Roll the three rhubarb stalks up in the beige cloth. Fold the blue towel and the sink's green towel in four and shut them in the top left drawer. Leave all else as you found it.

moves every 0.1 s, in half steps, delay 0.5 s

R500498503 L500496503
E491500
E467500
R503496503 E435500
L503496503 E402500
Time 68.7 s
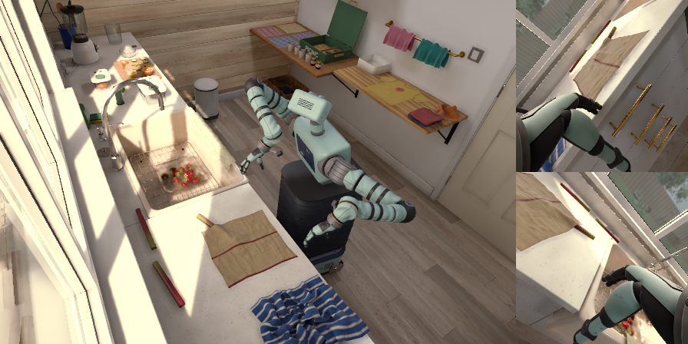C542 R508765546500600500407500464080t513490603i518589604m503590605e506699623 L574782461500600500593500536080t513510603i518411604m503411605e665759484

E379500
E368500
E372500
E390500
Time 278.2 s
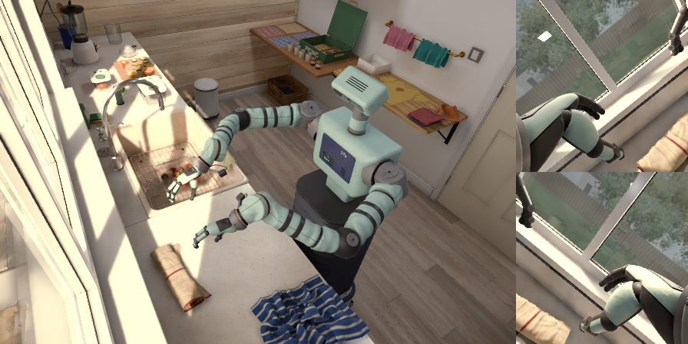C542 R446716451481592467419466452060t513503604i518575605m503576605e492697549 L472716408462592500581534548059t513496605i518425605m503425605e577708406

R568534534508502495500t500501500i500499500m500499500 L575536523501500491500t500491500i500505500m500505500
R573536534508502495500t500505499i500497499m500498499 L578538525501500491500t500492500i500505500m500505500
R576540536508500495500t500502500i500496500m500496500e499508525 L582540526501498491500t500497500i500504500
R577542539508500495500m500495500 L584540527501498491500t500500499i500502500m500501500
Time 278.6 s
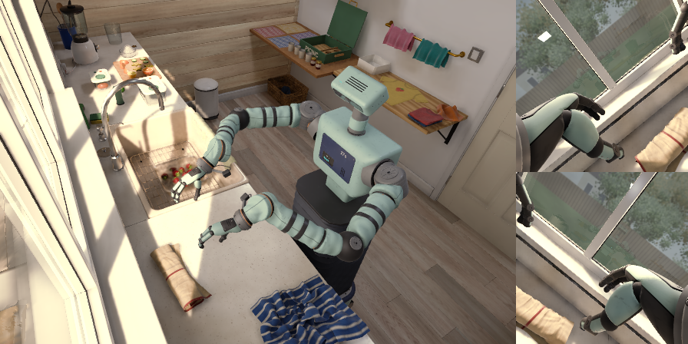C542 R452719454481593468419467452049t513508604i518570605m503570605e491699554 L478719410463593499581533548050t513493605i518430606m503430605e583712402

R578542537508500495500t500499500i500500501m500501500 L586540528501500491500t500495499i500505499m500502500
R578540537508502495500t500505499i500497499m500499499 L586542528502500489500t500498500i500501500m500501500
R576540536508502495500t500501500i500499500m500499500 L582540526502498489500t500498500
R572538536508500495500t500502500i500497499m500498500 L579538524501498491500
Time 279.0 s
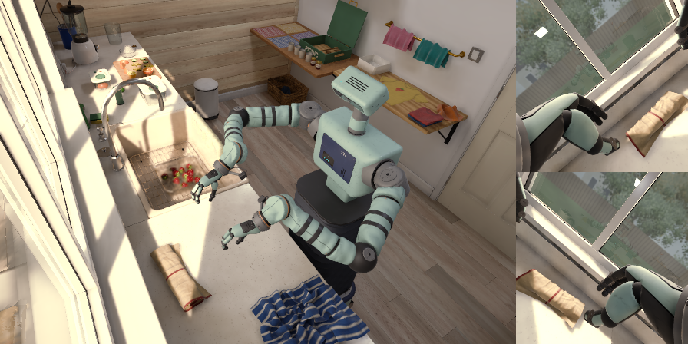C542 R468728461483595473418471451035t513516604i518563605m503564605e491702560 L495728415468595499583529548031t513483605i518438606m503439605e594718396

R567536533508500495500t500504499i500496499m500498500 L573536522501500491500
R562532530507500497500t500505499i500496499m500498499 L567532521500500493500
R553526525505502496500m500498500e500504493 L558528520500498493500
R543520521505502496500t500498501i500503501m500500501e500502493 L546522516
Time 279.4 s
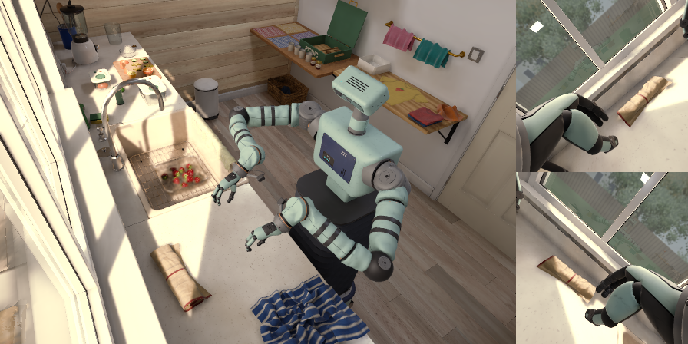C542 R485737469485596477416476451029t513519604i518559605m503561605e491706564 L513737420473596499584524549026t513480604i518442605m503441605e606722393

R525510513 L527510509500500496500
R509502505 L510500503
hold
hold
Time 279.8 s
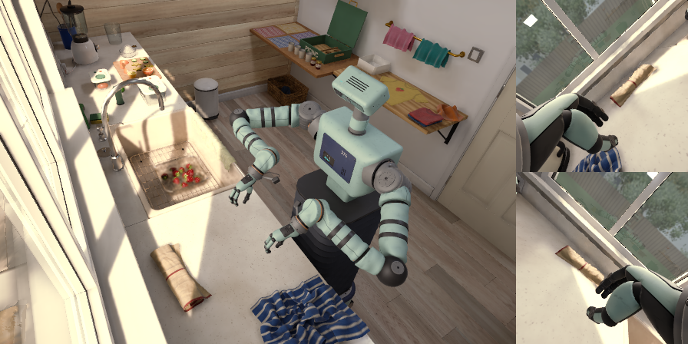C542 R499746476488598481416480450022t513523603i518555604m503559604e491708564 L529746425478598498584520550026t513480604i518441605m503441605e616724391

hold
hold
L501496503
R501498503 L499498502
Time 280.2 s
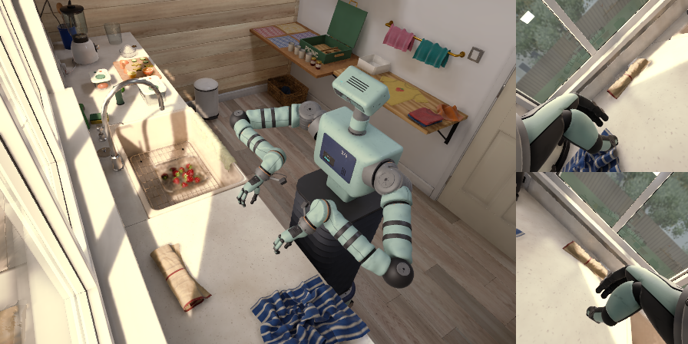C542 R503748478489598483415482450026t513520604i518559605m503559606e491709563 L534748426480598498585518550026t513480604i518441605m503441605e618724391

hold
hold
hold
B500502500
B498510500
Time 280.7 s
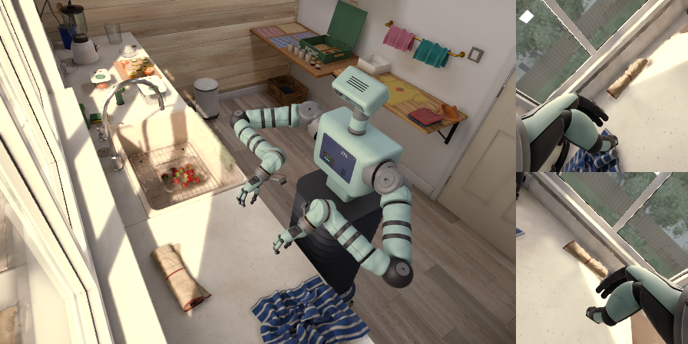C542 R503748478489598483415482450026t513520604i518559605m503559606e491709563 L533748426480598498585518550026t513480604i518441605m503441605e617724391

B494520500
R509496493 B491530500
B489539501
B487547501
B485554501
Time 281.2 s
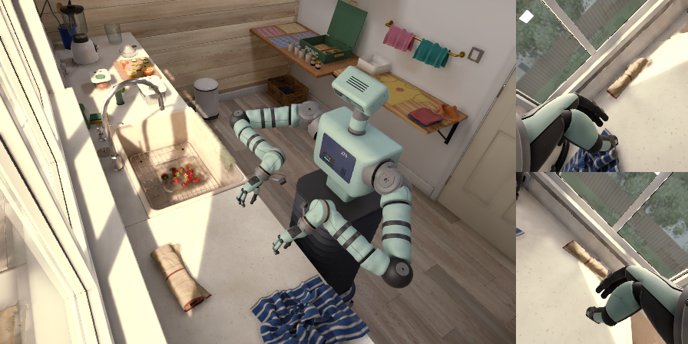C542 R503748478489598483415482450026t513520604i518559605m503559606e493709562 L533748426481598498585518550026t513480604i518441605m503441605e619724390

B483559501
B483561501
B483562501
B482562501
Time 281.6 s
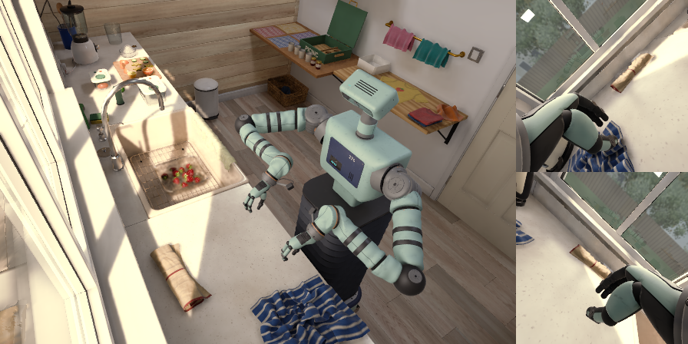C542 R514748468489598483415482450026t513520604i518559605m503559606e505709549 L545748416481598498585518550026t513480604i518441605m503441605e632724378

B483560500
B484555500
B486549501
B488543501
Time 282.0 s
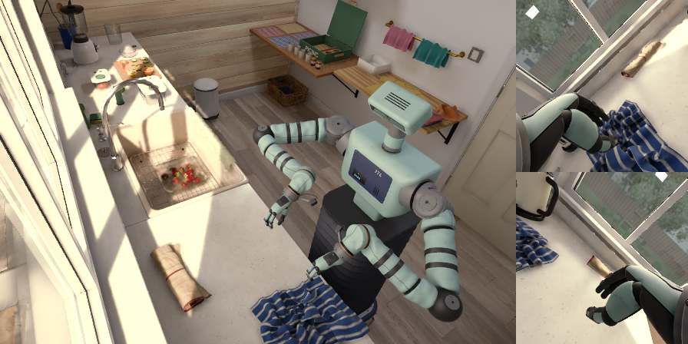C542 R534748448489598483415482450026t513520604i518559605m503559606e525709530 L565748396480598498585518550026t513480604i518441605m503441605e652724359

B491534500
B493525500
B496515501
hold
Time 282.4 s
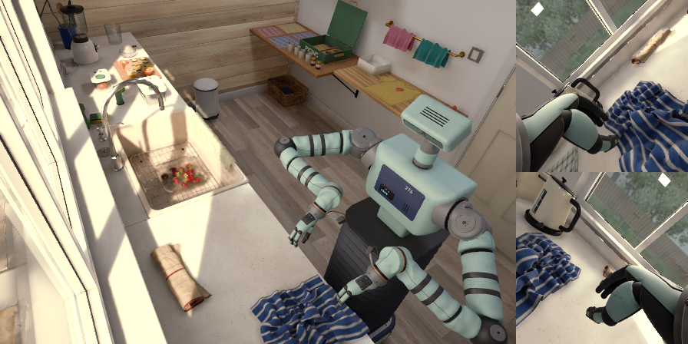C542 R555748429489598484415482450026t513520604i518559605m503559606e544709513 L585748377480598498584518551026t513480604i518441605m503441605e671724341

hold
hold
hold
hold
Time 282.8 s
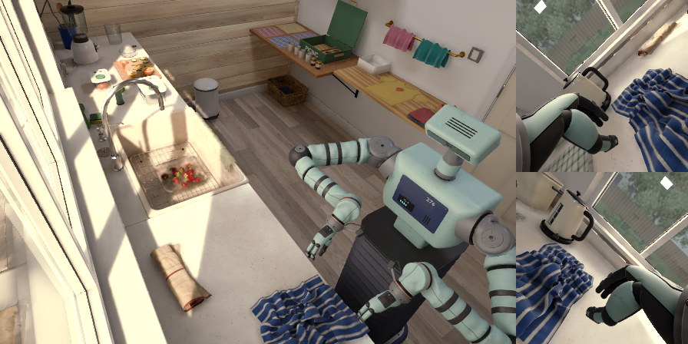C542 R565748419489598484416482450026t513520604i518559605m503559606e553709505 L596748367480598498584518551026t513480604i518441605m503441605e679725333

R508522498504500498500 L510524503500500496500
R510550499510500495500 L511552509502500489500
R511568502511502493500 L510568515501500487500
R510576503512502491500 L510576518500500484500
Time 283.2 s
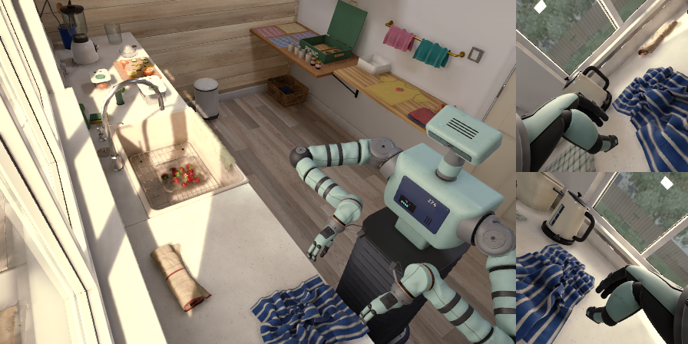C542 R564749419489598483415482450026t513520604i518559605m503559606e553709504 L595748368481598498584518551026t513480604i518441605m503441605e680724333

R510580503515500490500 L512580519500500484500
R510576503514500492500 L511576516502500485500
R508564502509502494500 L511564513502500489500
R506552501505502496500 L508552510501500494500
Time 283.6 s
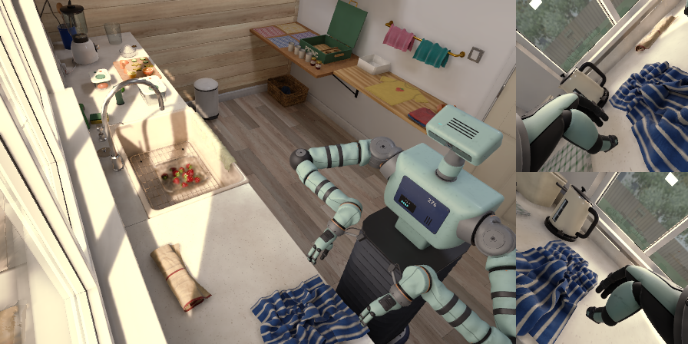C542 R566756419492599488415487449026t513520604i518559605m503559606e554714502 L597756368486599499585513551026t513480604i518441605m503441605e680729335

R504538500 L504538505500502496500
R503528502 L502528501
R501520503e502506501 L501522503
R501516503 L501518503
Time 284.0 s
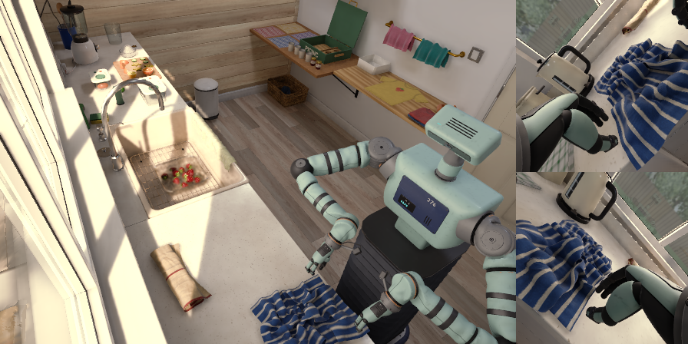C542 R568774420498600498414498449026t513520604i518559605m503559606e556723499 L599774372497600500586502551026t513480604i518441605m503441605e680737338

R502514501 L502514501
R502510501 L502510501
R502504501
L502502501i500499500m500499500
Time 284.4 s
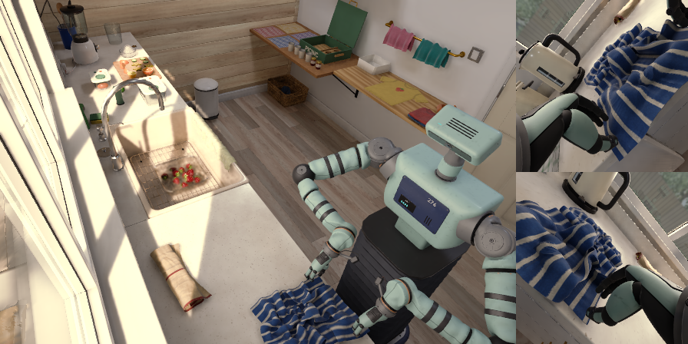C542 R568783420500600500414500450026t513520604i518559605m503559606e558727499 L600783373500600500587500550026t513480604i518441605m503441605e681741340

Rt500499500
hold
Rt500502500i500497500m500497500 Lt500498500i500502500m500502500
Rt500504500i500495500m500495500 Lt500495500i500504500m500504500
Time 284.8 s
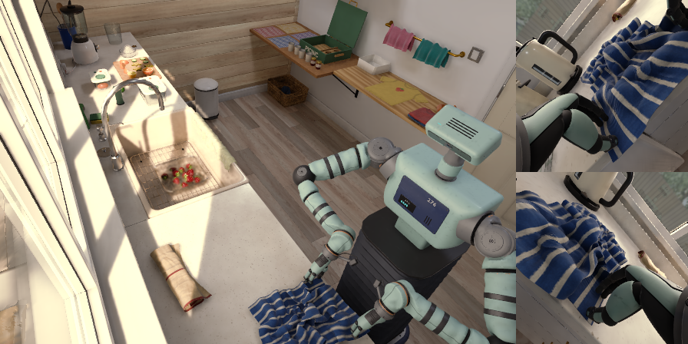C542 R568786420499600500414499450026t513520604i518559605m503559605e558728499 L600786373500600500587500550026t513481604i518441605m503441605e681742341

Rm500495500
Rt500504500i500495500m500495500 Lt500495500i500505500m500504500
Rt500504500i500495500m500495500 Lt500494500i500505500m500504501
Ri500495500m500495500 Lm500504501
Rt500504500i500495500m500495500 Lt500494499i500505500m500504500
Rt500504500i500495500m500495500 Lt500499499i500505500m500505500
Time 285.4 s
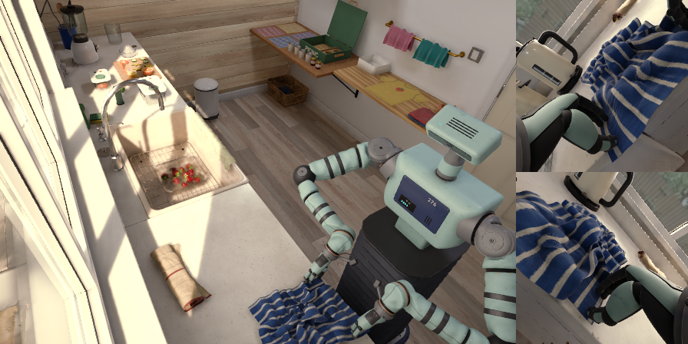C542 R568786420499600500414499450021t513522604i518556605m503556605e558728499 L600786373500600500587500550024t513480605i518443605m503443605e681742341

Rt500504500i500495500m500495500 Li500505500m500505500
Rt500504500i500494500m500495500 Li500505500m500505500
Rt500504500i500494499m500495500 Li500505500m500505500
Rt500504500i500494499m500495500 Li500505500m500505500
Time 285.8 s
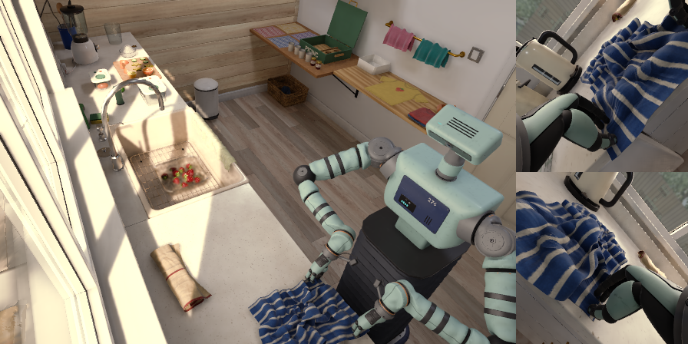C542 R568786420500600500414499450012t513525604i518550605m503550605e558728499 L600785373500600500587500550017t512478605i518448605m503448605e681742341

Rt500505500i500495498m500495500 Li500505499m500505500
Rt500505500m500496500 Li500505499m500505500
Rt500505499i499497499m500498499 Li500502499m500501500
Rt501513495i499491496m501496497 Lt501491498i499504498m500501499
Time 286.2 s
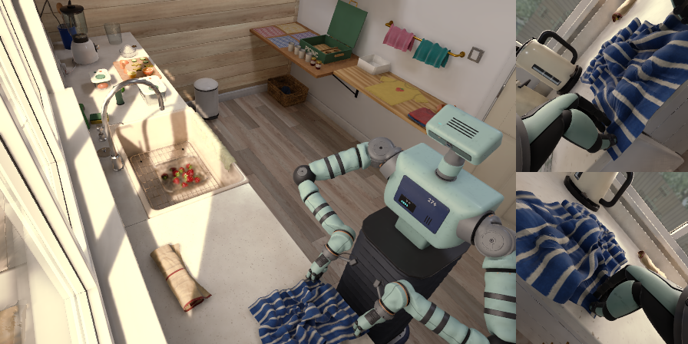C542 R568786419500600500414499450002t513530604i518544606m503544605e558728499 L600786373500600500587500550012t512478605i518454605m503454605e681742341

Rt502521491i498486494m501493496 Lt502483496i499509496m501503498
Rt502523490i498485493m501492496 Lt502478493i499511495m501505497
Lm501505498
Lt502480493i498511495m500506498
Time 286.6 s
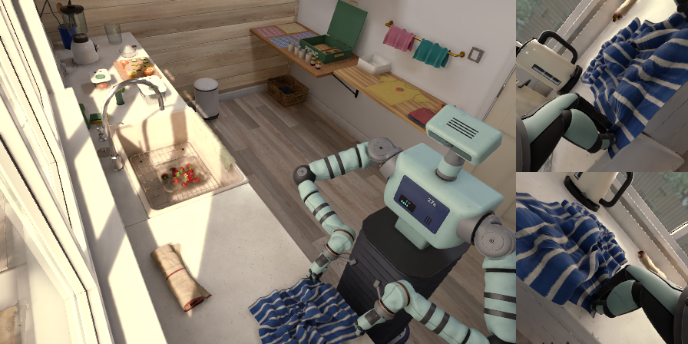C542 R568785419500600500414499450000t513531605i518542605m503540606e558728499 L600786373500600500587500550005t513477604i518459605m503460605e681742341

Lt502480493
hold
Lt502479493i499512494
Lm501506497
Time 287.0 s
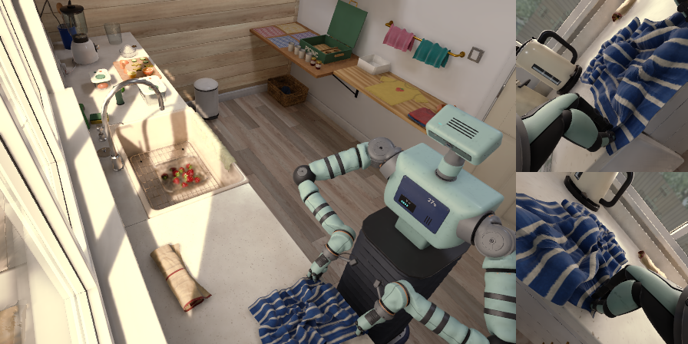C542 R568786420500600500414500450000t513531605i518541605m502539605e558728499 L600786373500600500587500550000t513474604i517462604m504461604e681742341

R501498503 L502498501i498513493
R501490503 L502490501
R501482503 L502482501t502480492
R502476504 L502476501
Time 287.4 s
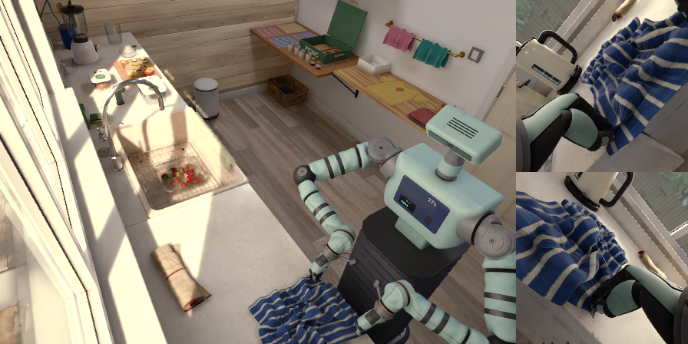C542 R568786420500600500414500450000t513531605i518541605m502539605e558728499 L600786373500600500587500550000t513473604i517461604m503463604e681742341

R502472504 L503472502
R502468504 L503468502
R503464507 L502464504499500502500
R500458512500500504500 L501458505498500503500e489482491
R500450519499500506500 L500448507496498507500e489480491
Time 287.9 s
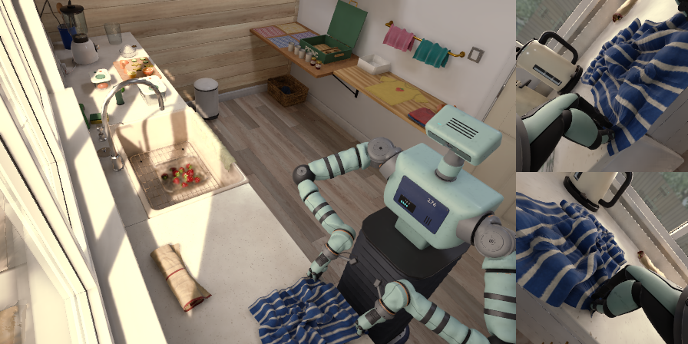C542 R568783420500600500414500450000t513531605i518541605m502539605e558727499 L600784373500600500587500550000t514471604i518460605m503464604e681741340

R501440526495500509500 L503440511494500510500e488482493
R500432531493500512500 L503432514493500512500
R500430535491500515500 L502430515492500514500
R501428538491500515500e491458534 L502428515491500515500
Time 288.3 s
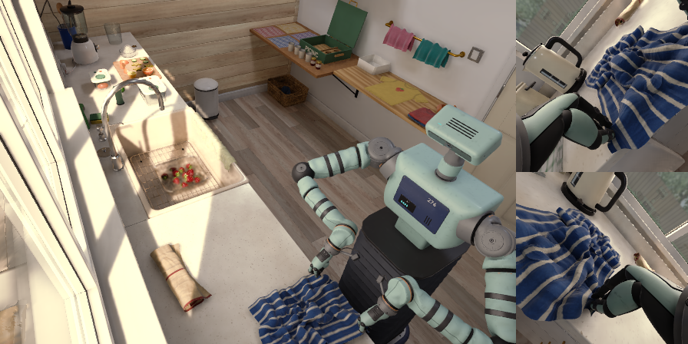C542 R569776421499600500414499450000t513531605i518541605m502539605e556723500 L600777373499600500587501550000t514471604i518460605m503464604e680737338

R499432537492500514500e494454529 L502432515491500515500
R498438534493500515500 L503438514492500514500
R498448529494500513500 L503448511493500512500
R500462519495500509500 L502462508495500509500
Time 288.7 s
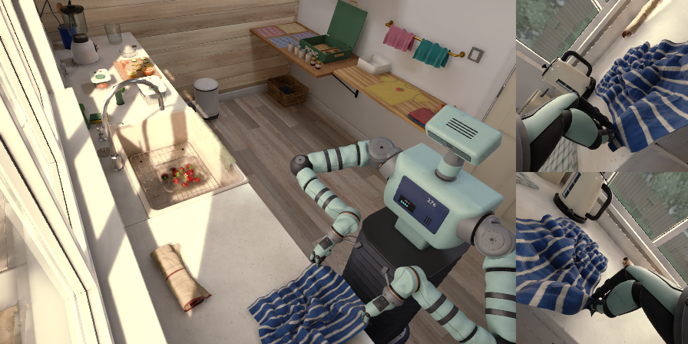C542 R568763426491599495414490450000t513531605i518541605m502539605e554716506 L600763375491599495586510550000t514471604i518460605m503464604e677734337

R502482508 L501480505
hold
R502498501
hold
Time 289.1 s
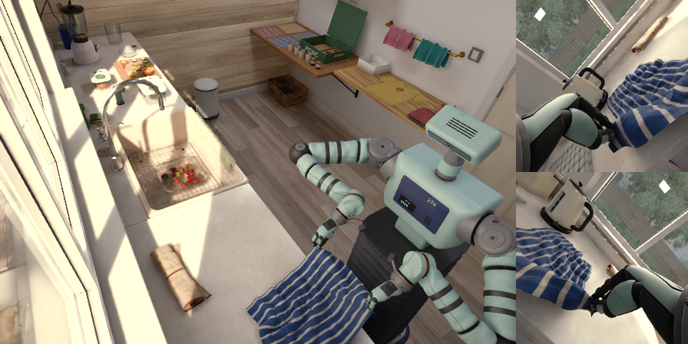C542 R567749434480597488416477450000t513531605i518541605m502539605e553707513 L600749377480597488584523549000t514471604i518460605m503464604e672730336

hold
hold
hold
hold
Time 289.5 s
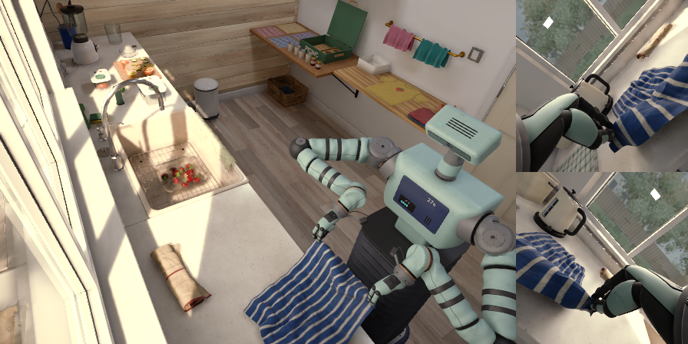C542 R567746435478597487417474451000t513531605i518541605m502539605e553706514 L600746378477597487583526549000t514471604i518460605m503464604e671730336

R491474499499500502500 L490474497499500502500
R478450498498500503500 L480452490498500503500
R466438498497500505500 L474438489498500503500
R462430498497500505500 L472430488497500505500
R463426499497500505500 L471426487496500507500
R467422501496500507500 L473422491496500507500
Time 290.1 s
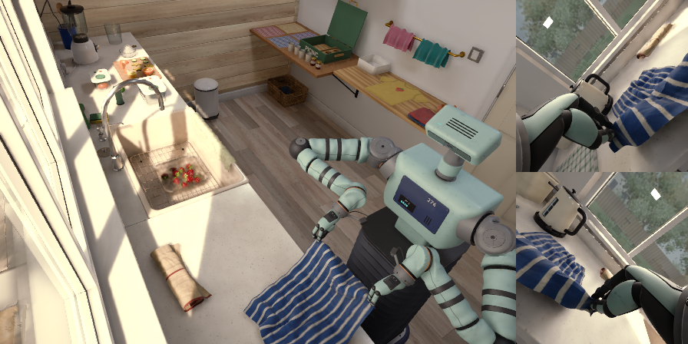C542 R566744435477596487417474451000t513531605i518541605m502539605e553704514 L599744378477596487583527549000t514471604i518460605m503464604e670728336

R474422505496500507500 L480424495497500505500
R481426507496500507500 L488426497497500505500
R490430508497500505500 L493428503497500505500
R495432511497502505500 L498432508497500505500
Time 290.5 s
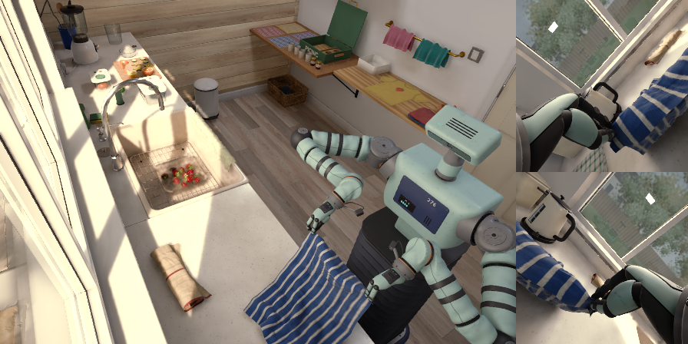C542 R557729434474595485418470452000t513531605i518541605m502539605e554695519 L592729375473595485582531548000t514471604i518460605m503464604e664719335

R499434513 L501434510497500505500
R499436513500500504500 L500436512497500505500e481456507
R499436513499500506500 L501436514t501481493e480456509
R502436513497500505500 L501434514500500504500
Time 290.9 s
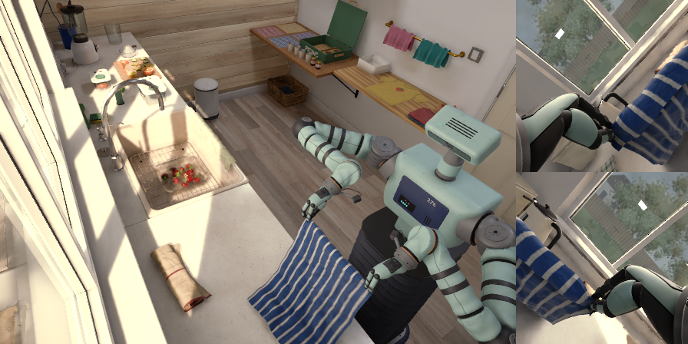C542 R552713435470594482419465452000t513531605i518541605m502539605e555686524 L588713374470594483581535547000t514471604i518460605m503464604e659708335

R503436514498500503500 L501436514499500506500
R503436514498500503500 L502436515497500505500
R503436514498500503500 L505436515498500503500
R504436512497500505500 L505436515498500503500e491454515
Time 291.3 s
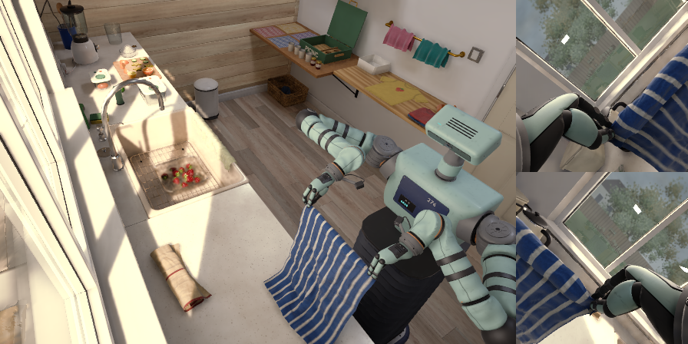C542 R551699438467592481420462453000t513531605i518541605m502539605e558679527 L588699376467593481580538546000t514471604i518460605m503464604e655696336

R508432514497500505500 L507434516497500505500e491458515
R510430515497500505500 L508432517497500505500e495454516
R513430517497500505500 L513428517496500507500e501448517
R515430518497500505500 L515428518496500507500e504450516
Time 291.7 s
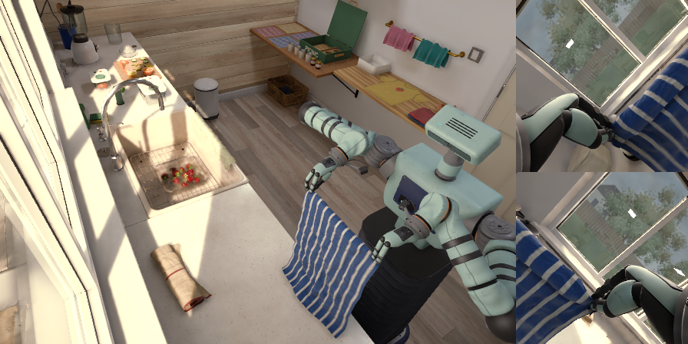C542 R551685441464591480421459454000t513531605i518541605m502539605e561673529 L588685379464591480579541546000t514470604i518459605m503464604e654683338

R516430519496500507500 L516430519496500507500e513444517
R517434518496500507500 L517436518497500505500e517446518
R517442515497500505500 L516442517499500506500
R512454512500500504500 L513452513
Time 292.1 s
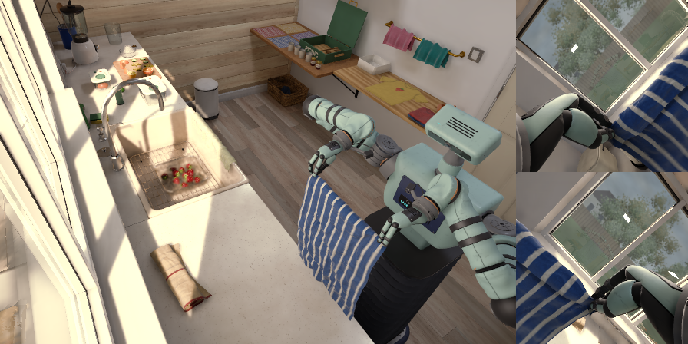C542 R553670444461589477423455455000t513531605i518541605m502539605e564667531 L589670383461589477577545545000t514470604i518459605m503464604e653672342

R506474506 L508474507
L503490502499500502500
L501498498
hold
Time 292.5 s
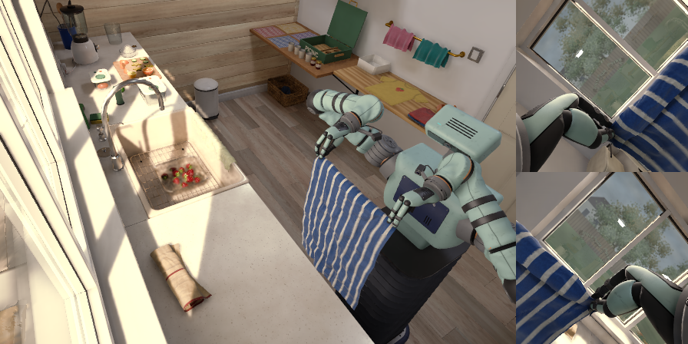C542 R556656448457587475425451456000t513531605i518541605m502539605e567662532 L592656386457587475575549544000t514470604i518459605m503464604e656660346

hold
hold
R506496501 L506496501
R506496501 L507498500
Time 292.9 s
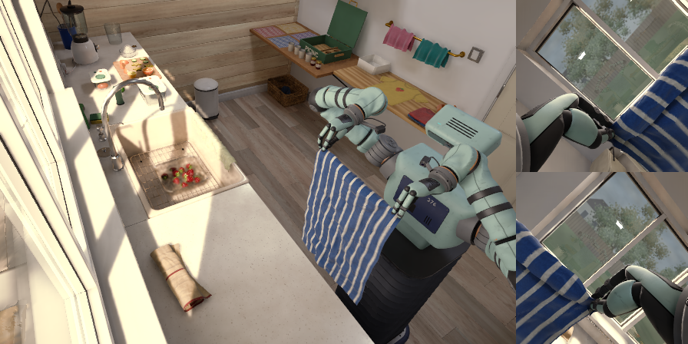C542 R556653449457587475426450456000t513531605i518541605m502539605e567660532 L592653387456586475574550544000t514470604i518459605m503464604e657658347

hold
hold
hold
hold
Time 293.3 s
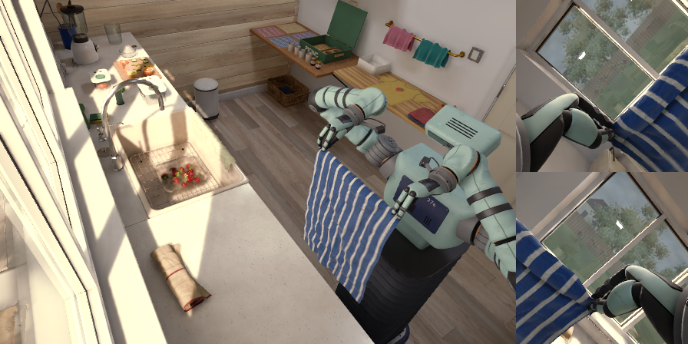C542 R556653449457587475426450456000t513531605i518541605m502539605e567660532 L592653387456586475574550544000t514470604i518459605m503464604e657658347

hold
hold
hold
hold
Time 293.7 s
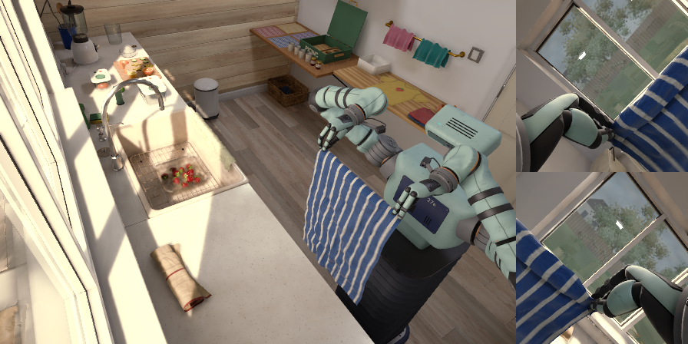C542 R556653449457587475426450456000t513531605i518541605m502539605e568660532 L593653387456586475574550544000t514470604i518459605m503464604e657658346

hold
R511510505502500497500 L510514506503500495500
R518522509505500491500 L517530510505500491500
R522528513506500490500 L522538513506500490500
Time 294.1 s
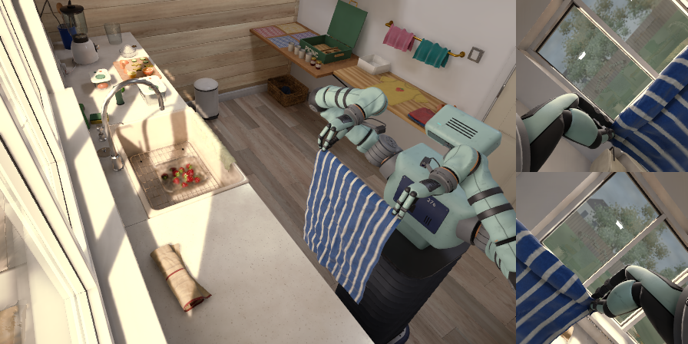C542 R556653449457587475426450456000t513531605i518541605m502539605e568660532 L593653387456586475574550544000t514470604i518459605m503464604e657658346

R526532516507500488500 L526544516506500487500
R526536516507500485500 L526548516508500486500e506504494
R522540513507500485500 L522552513508500486500e502510492
R517542510508500486500 L517552510507500488500e500512493
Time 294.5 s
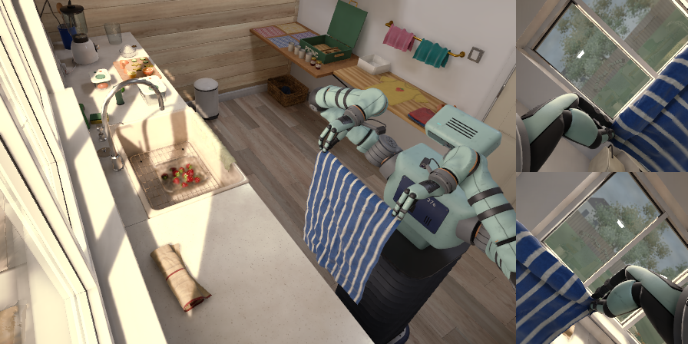C542 R558656450459588477424453455000t513531605i518541605m502539605e568660533 L594657388459588476576547545000t514470604i518459605m503464604e659658346

R514542508507500488500 L514552508507500488500
R509546505506500490500 L510556503507500488500
R505554503506500490500 L508560502506500490500
R506562501506500490500 L505564503506500490500
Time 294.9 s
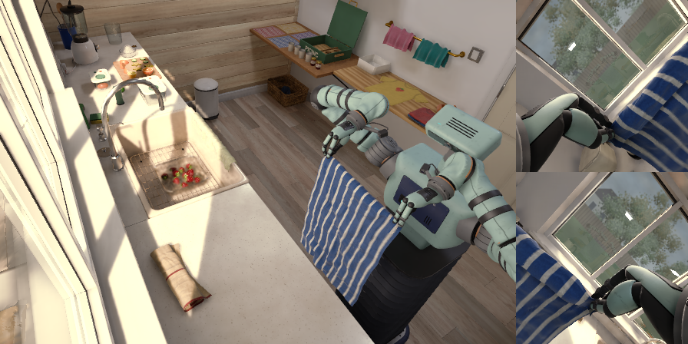C542 R563665453468593481420463453000t513531605i518541605m502539605e570661537 L599669391468593481580537547000t514470604i518459605m503464604e661658345

R506566501506500490500 L503564502506500490500e483536490
R503564502506500490500 L504562500506502490500e484542488
R503558502505500491500 L504558500505502491500e487538490
R504546500504500493500 L504546500503500495500e490530494
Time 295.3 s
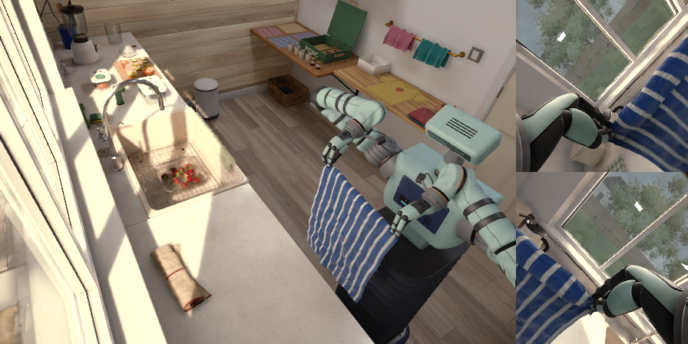C542 R565676454476596486417472451000t513531605i518541605m502539605e570663539 L601682393476596486583528549000t514471604i518459605m503464604e660661343

R503532499 L502532501502500497500
R497520498 L497518498
R488510493499500502500 L489508491
R476504485498500503500 L477504484498500503500
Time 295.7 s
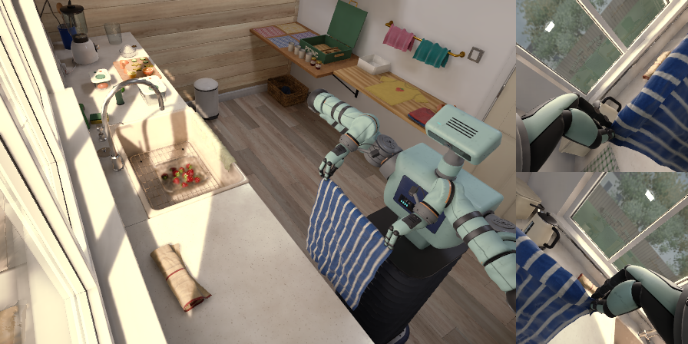C542 R566691455483598490415480450000t513531605i518541605m502539605e568667540 L602697393483598490585520549000t514471604i518459605m503464604e657669340

R464502478498500503500 L464502478497500505500
R455500470497500505500 L454502472497500505500e482544499
R450500467496500507500e477528477 L449502469496500507500e481554496
R447502468496500507500 L447502468496500507500e482554499
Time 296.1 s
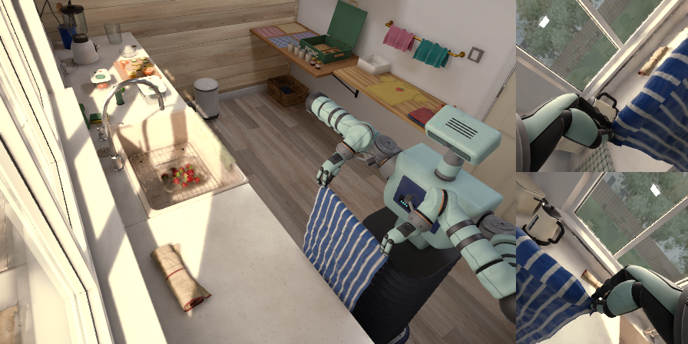C542 R564697454484598491415482450000t513531605i518541605m502539605e567670540 L600702392485598491585518549000t514471604i518459605m503464604e656674339

R447502468496500507500 L447502468497500505500e481556500
R450502470 L450502470499500506500
R454504472498500503500 L454504472
R459510475 L460512473498500503500
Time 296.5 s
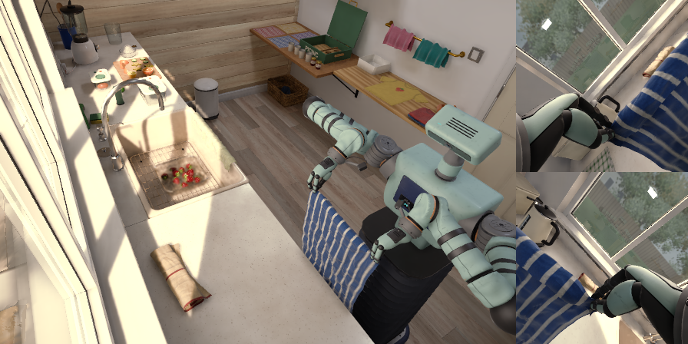C542 R554698448481598489416478451000t513531605i518541605m502539605e563674535 L590703386481598489584522549000t514471604i518459605m503464604e653683339

R462516477 L462518474
R463524475 L462524477
R464532478 L463532480
R464538478 L466538479
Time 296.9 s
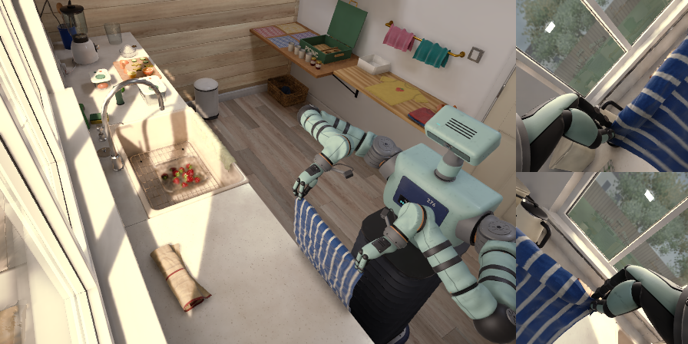C542 R542699441479597487416475451000t513531605i518541605m502539605e559680530 L578704379478597488584525549000t514471604i518459605m503464604e649693339

R466540479 L466540479
R466538479 L466540479
R466536479 L468538480
R466538479 L467536478
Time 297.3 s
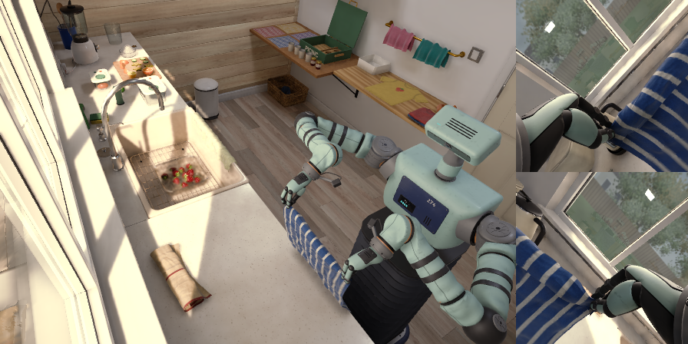C542 R533705436478597487417475451000t513531605i518541605m502539605e556686526 L569711374478597487584526549000t514471604i518459605m503464604e647702341

R466538479 L466536479
R467536478 L466538479
R466538479 L464538478
R466536479 L466536479
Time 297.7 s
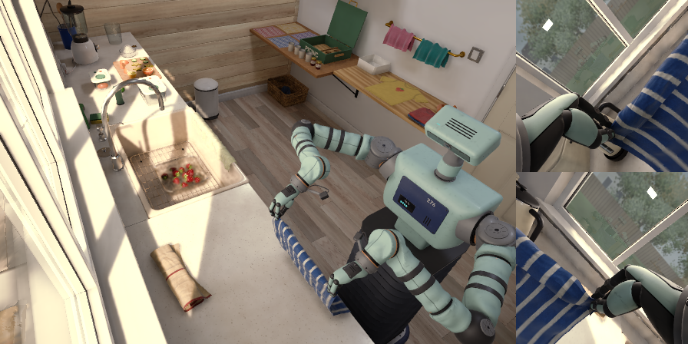C542 R524715431478597487417475451000t513531605i518541605m502539605e554693522 L560720369478597487584526549000t514471604i518459605m503464604e645709342

R469534481 L469534481
R474528484 L474528484
R481522486 L481522486
R491512492 L491512492
